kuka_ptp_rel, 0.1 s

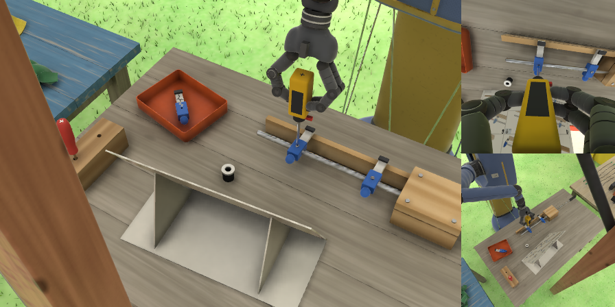R joints 117 25 -110 120 -67 -3 82, 710 0 207, 32 10 -94, -22 98 3, 35, tips 0 -30 158, 15 27 159, -15 28 159. Torso joints 680. Camera 1431 461 1043, -47 -44 -76, -65 76 -4

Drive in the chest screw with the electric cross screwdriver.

PTP_REL {A1 0.27, A2 0.11, A3 0.23, A4 0.03, A5 -0.19, A6 0.37, A7 -0.02}
GRIP(20.7)
